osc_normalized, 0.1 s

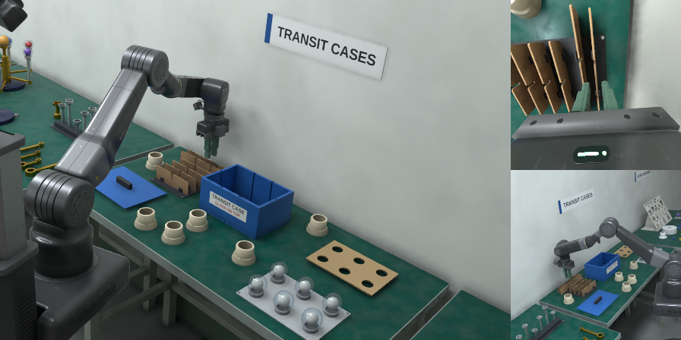R 757 -55 878, 0 0 -100, 95 -31 0, 20. Base. Camera -908 -827 1729, 84 31 -44, 39 -91 11

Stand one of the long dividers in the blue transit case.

[0.001, 0.003, -0.053, 0.000, 0.000, 0.000, 0.63, 0.000, 0.000, 0.000]
